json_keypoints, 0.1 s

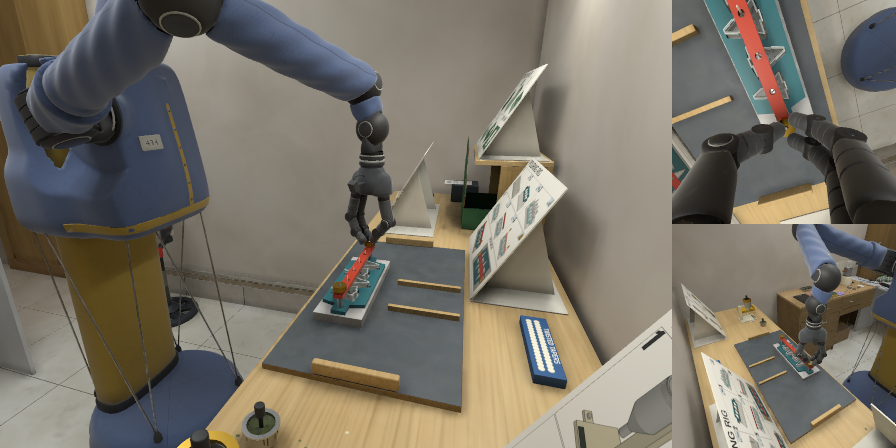R 781 -27 103, 0 0 -100, -92 40 0, 2, tips 0 -10 173, 15 15 177, -15 15 177. Base. Camera 994 -902 428, -31 90 -31, 95 32 -2
{"arm": {"points": [781.5, -26.7, 223.1, 791.3, -31.4, 103.1, 771.0, -22.5, 103.2], "thumb": [0.0, -9.7, 172.7], "index": [15.2, 14.7, 177.0], "middle": [-15.2, 15.2, 177.1]}, "base": [0.0, 0.0, 0.000]}

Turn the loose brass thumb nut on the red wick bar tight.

{"arm": {"points": [782.8, -27.2, 219.9, 788.1, -34.0, 99.8, 774.7, -19.2, 100.0], "thumb": [0.0, 7.4, 163.5], "index": [15.2, -3.6, 168.5], "middle": [-15.2, -2.9, 169.4]}}
